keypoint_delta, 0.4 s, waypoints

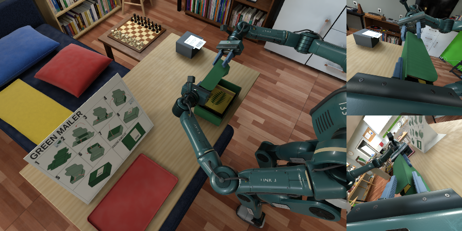R 209 694 709, -53 24 -81, -66 48 58, 42. L 145 730 628, 54 25 81, 83 -1 -55, 10. Base. Camera 1704, 0 85 53, 100 0 0

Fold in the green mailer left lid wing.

R503507496500506502504498498 L501500500489501507505501496 B500500500
